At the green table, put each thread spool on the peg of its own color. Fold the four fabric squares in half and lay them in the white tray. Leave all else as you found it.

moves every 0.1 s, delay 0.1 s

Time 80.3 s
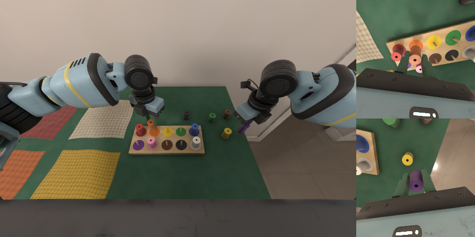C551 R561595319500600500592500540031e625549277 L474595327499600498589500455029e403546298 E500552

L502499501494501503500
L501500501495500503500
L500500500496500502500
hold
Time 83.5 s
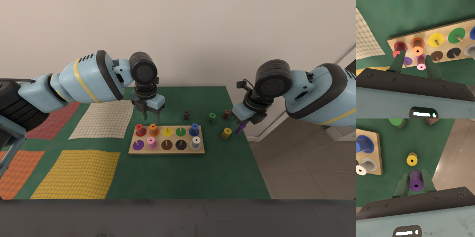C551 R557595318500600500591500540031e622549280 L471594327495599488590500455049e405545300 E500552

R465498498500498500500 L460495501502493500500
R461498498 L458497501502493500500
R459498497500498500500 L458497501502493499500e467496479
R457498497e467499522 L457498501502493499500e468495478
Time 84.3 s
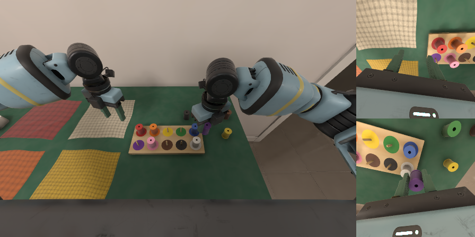C551 R523593316500600500589500545031e596550298 L436589328498600494597500475056e378542282 E500552

R458500497 L458498500502493500500
R458500496500498500500 L458497500502493500500
R457501496 L460497501502493500503
R458502496500498501500 L465498501502494500500
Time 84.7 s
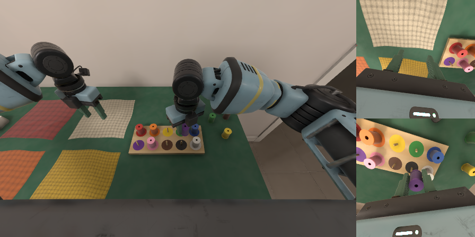C551 R504593315501600500588500547031e578551304 L418588329499600497599500486056e369542271 E500552

R458502496500497501500e461495504 L470498501502495500500
R458502496e460494502 L475498501502496500500
R458502496501498500500 L482498501501497500500
R458503496501498500500 L488499501501497500500
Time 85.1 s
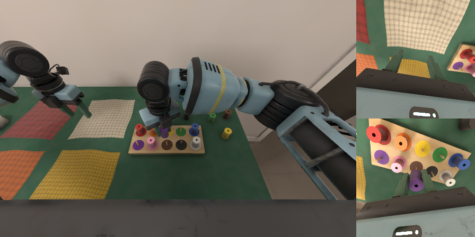C551 R485594313500600500587500550031e560549305 L404587329500600500600500494059e364541264 E500552

R460504496500498501500 L493500500
R464503497500498501500
R470502497
R476502498501499500500
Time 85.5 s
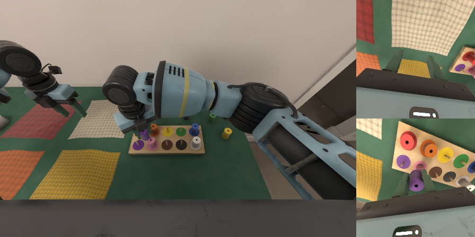C551 R467595312500600500585500553031e543549303 L400587329500600500600500496059e363541262 E500552

R482501498
R487500499500499501500 L500500500
R493500500
hold
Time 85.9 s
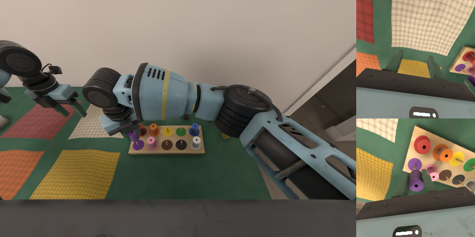C551 R459596311500600500584500554031e534549300 L401587329500600500600500496059e363541262 E500552

R500500500
hold
hold
R500503500
R500505500
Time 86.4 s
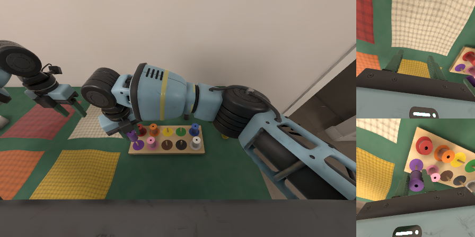C551 R458596311499600500584500554031e534549300 L401587329500600500600500496059e363541262 E500552

R500508501
R500509501
R500509501
R500508501
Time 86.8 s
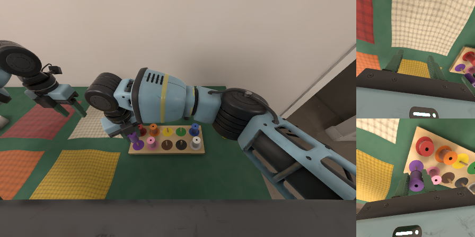C551 R458599311500600500584500554031e534550300 L401587329500600500600500496059e363541262 E500552

R500507501
R500507500
R500506500
R500506500
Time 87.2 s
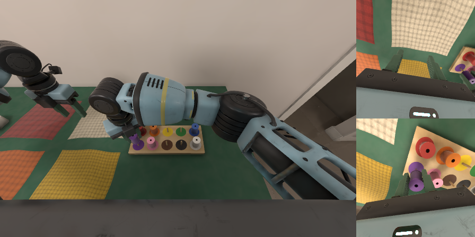C551 R458603311500600500584500554031e534552300 L401587329500600500600500496059e363541262 E500552

R500506500
R500507500
R500508500e499500500
R500509500
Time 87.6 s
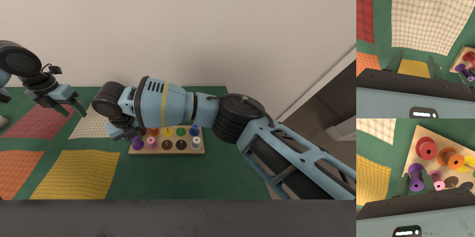C551 R458605311500600500584500554031e534554299 L401587329500600500600500496059e363541262 E500552

R500510500
R500511500
R500508500
R500506500
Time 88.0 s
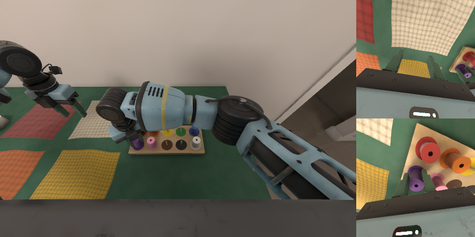C551 R458610311500600500584500554031e534555299 L401587329500600500600500496059e363541262 E500552

hold
hold
hold
R500500500500500500515
hold
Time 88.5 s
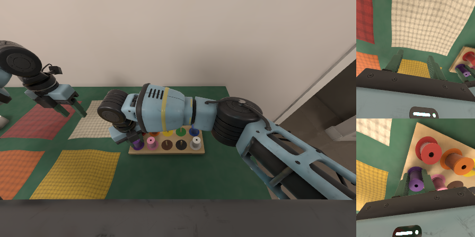C551 R458611311500600500584500554031e534556299 L401587329500600500600500496059e363541262 E500552

hold
hold
R500498500
R500494500
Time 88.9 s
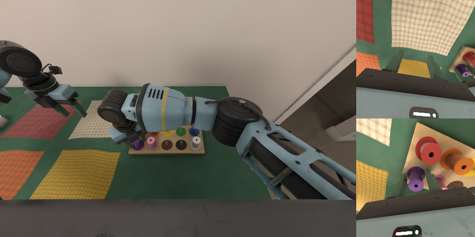C551 R458611311500600500584500554046e534556299 L401587329500600500600500496059e363541262 E500552

R500488500
R500483500
R500477500
R501472501
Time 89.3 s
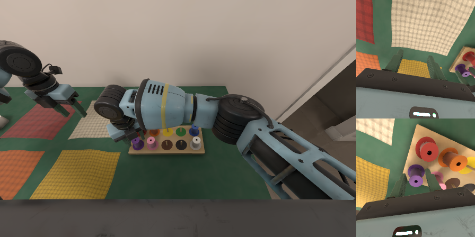C551 R458607311500600500584500554046e534554299 L401587329500600500600500496059e363541262 E500552

R508473505
R517478512500502499500
R525487519500503499504e522492507
R532495524500503500500e529494509
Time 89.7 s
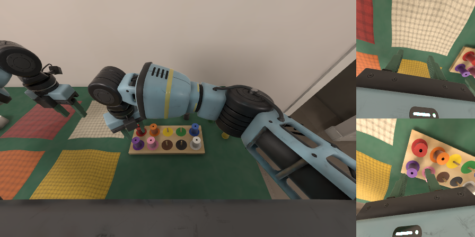C551 R462595314500600500585500553046e537549301 L401587329500600500600500496059e363541262 E500552

R535500526500503500500
R536501526500503500500
R535500526500503500505
R535500526500503500500
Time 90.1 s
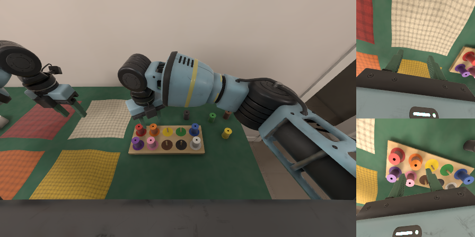C551 R477594325500600500587500549050e550547305 L401587329500600500600500496059e363541262 E500552

R535500526500504500500
R536500527500504500500
R536501527500503500505
R535501526500503499500e520496500
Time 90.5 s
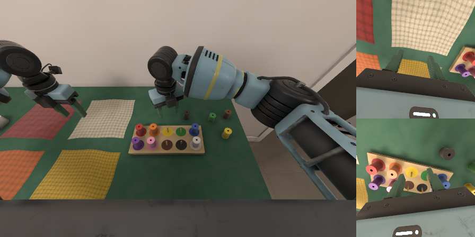C551 R492594337500600500590500544055e562548306 L401587329500600500600500496059e363541262 E500552

R532503524500503499500e518496499
R528507521500503500500
R522515516500503500500
R513521510
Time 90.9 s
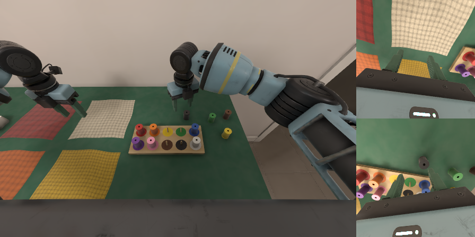C551 R507596347500600500592500540060e570548305 L401587329500600500600500496059e363541262 E500552

R507525506500500500503
R503526502
R501526500
R500524500
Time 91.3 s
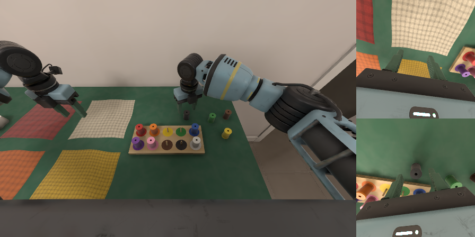C551 R511605350500600500592500539063e572553304 L401587329500600500600500496059e363541262 E500552

R499519500
R499513500
R500507500
R500503500
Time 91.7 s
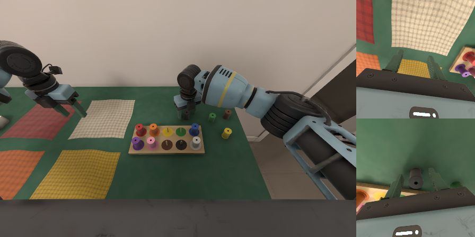C551 R511615350500600500592500539063e571557304 L401587329500600500600500496059e363541262 E500552

hold
hold
R500500500500500500496
hold
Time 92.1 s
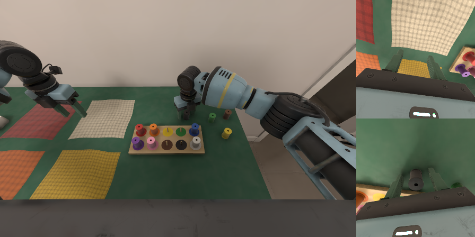C551 R511616350500600500592500539063e571558303 L401587329500600500600500496059e363541262 E500552

R500500500500500500496
hold
R500500500500500500496
hold
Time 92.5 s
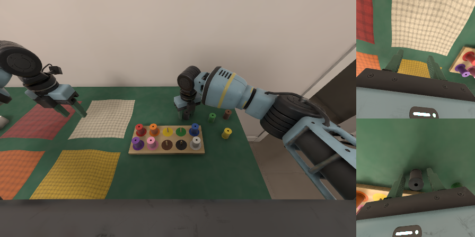C551 R511616350500600500592500539050e571558303 L401587329500600500600500496059e363541262 E500552

R500500500500500500496
hold
R500500500500500500496
hold
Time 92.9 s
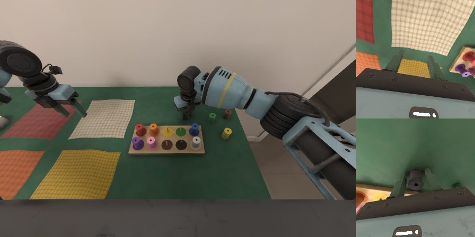C551 R511616350500600500592500539042e571558303 L401587329500600500600500496059e363541262 E500552

R500500500500500500496
hold
R500500500500500500496
hold
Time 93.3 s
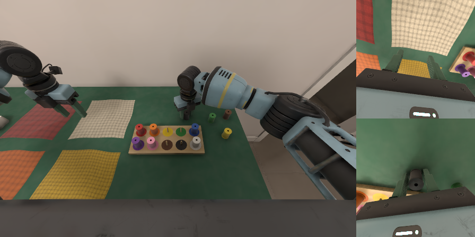C551 R511616350500600500592500539034e571558303 L401587329500600500600500496059e363541262 E500552

R500500500500500500496
hold
R500500500500500500496
hold
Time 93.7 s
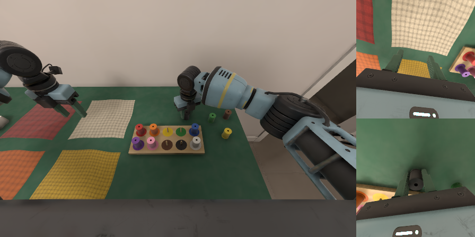C551 R511616350500600500592500539030e571558303 L401587329500600500600500496059e363541262 E500552

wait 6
R500499500
R500496500
R500492500
R500486500e502490502
R500479500
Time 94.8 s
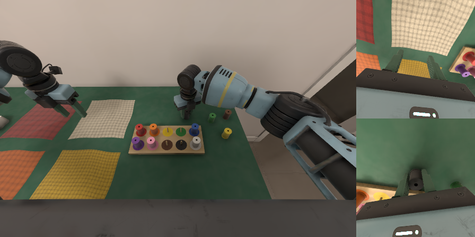C551 R511614350500600500592500539030e571557304 L401587329500600500600500496059e363541262 E500552

R500473499
R500469496
R498470487500499500500
R495475477500497500500
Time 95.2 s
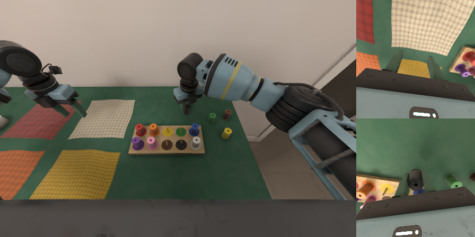C551 R511602349500600500592500539030e573551305 L401587329500600500600500496059e363541262 E500552

R493485467500496500500
R493495460499495500500e509499499
R492501457499494500500
R492502457499494500500
